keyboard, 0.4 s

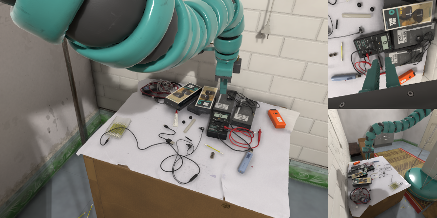R 203 458 750, 11 98 17, 27 -20 94, 12. Camera 627, 1 59 81, 100 -2 0

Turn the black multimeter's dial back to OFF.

> f31
